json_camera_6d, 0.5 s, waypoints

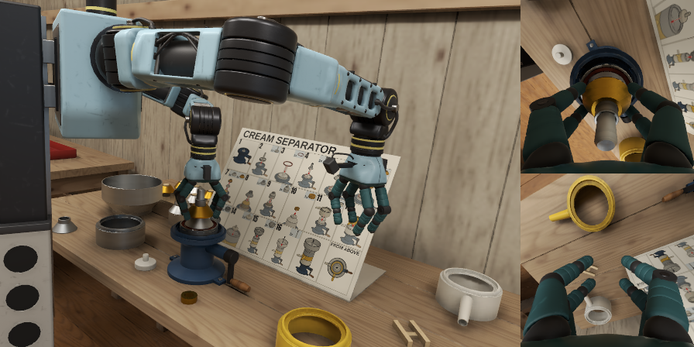R 182 92 755, -9 97 23, -49 -24 84, 37, tips 19 -26 132, 19 27 131, -19 26 131, -19 -25 131. L -146 92 955, -9 97 22, 92 -1 40, 53, tips 19 34 131, 19 -35 131, -19 -36 131, -19 34 131. Base. Camera 473, 9 -97 -22
{"right": {"position": [0.182, 0.092, 0.755], "rotation": [-0.868, 0.036, -0.496, -0.488, -0.244, 0.838], "gripper": 0.037, "thumb": [0.019, -0.026, 0.132], "index": [0.019, 0.027, 0.131], "middle": [-0.019, 0.026, 0.131], "ring": [-0.019, -0.025, 0.131]}, "left": {"position": [-0.146, 0.092, 0.955], "rotation": [-0.386, -0.239, 0.891, 0.919, -0.010, 0.395], "gripper": 0.053, "thumb": [0.019, 0.034, 0.131], "index": [0.019, -0.035, 0.131], "middle": [-0.019, -0.036, 0.131], "ring": [-0.019, 0.034, 0.131]}, "base": [0.000, 0.000, 0.000]}

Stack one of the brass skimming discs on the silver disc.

{"right": {"position": [0.182, 0.092, 0.755], "rotation": [-0.868, 0.036, -0.496, -0.488, -0.244, 0.838], "gripper": 0.037, "thumb": [0.019, -0.026, 0.132], "index": [0.019, 0.026, 0.131], "middle": [-0.019, 0.026, 0.131], "ring": [-0.019, -0.026, 0.131]}, "left": {"position": [-0.148, 0.106, 0.958], "rotation": [-0.386, -0.238, 0.891, 0.919, -0.011, 0.395], "gripper": 0.038, "thumb": [0.018, 0.023, 0.129], "index": [0.018, -0.018, 0.128], "middle": [-0.020, -0.018, 0.128], "ring": [-0.020, 0.018, 0.128]}, "base": [0.000, 0.000, 0.000]}
